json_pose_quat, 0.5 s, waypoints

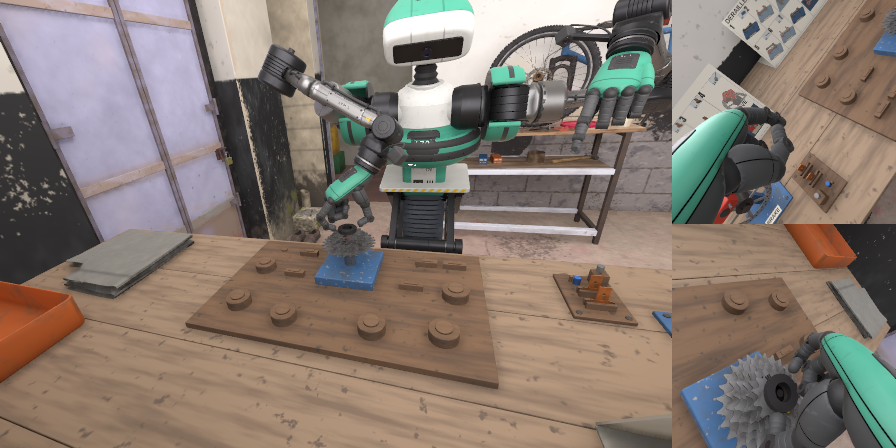R 483 -138 121, 0 0 -100, 47 -88 0, 30, tips 16 16 108, 16 77 108, 7 44 70, -10 40 62, -22 40 56. L 395 300 281, 0 -1 -100, -91 42 0, 0, tips 33 -78 94, 29 -110 122, 6 -40 64, -10 -38 59, -22 -37 54. Base. Camera 1054 43 421, -85 -31 -43, -29 95 -10
{"right": {"position": [0.483, -0.138, 0.121], "rotation": [0.002, -0.970, -0.244, 0.002], "gripper": 0.030, "thumb": [0.016, 0.016, 0.108], "index": [0.016, 0.077, 0.108], "middle": [0.007, 0.044, 0.070], "ring": [-0.010, 0.040, 0.062], "little": [-0.022, 0.040, 0.056]}, "left": {"position": [0.395, 0.300, 0.281], "rotation": [0.004, 0.537, -0.844, 0.003], "gripper": 0.000, "thumb": [0.033, -0.078, 0.094], "index": [0.029, -0.110, 0.122], "middle": [0.006, -0.040, 0.064], "ring": [-0.010, -0.038, 0.059], "little": [-0.022, -0.037, 0.054]}, "base": [0.000, 0.000, 0.000]}

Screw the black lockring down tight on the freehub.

{"right": {"position": [0.486, -0.139, 0.122], "rotation": [0.002, -0.694, -0.720, 0.003], "thumb": [0.015, 0.016, 0.108], "middle": [0.007, 0.044, 0.073], "ring": [-0.010, 0.040, 0.065], "little": [-0.022, 0.040, 0.058]}, "left": {"rotation": [0.003, 0.533, -0.846, 0.002], "index": [0.029, -0.110, 0.121], "ring": [-0.010, -0.037, 0.059]}}
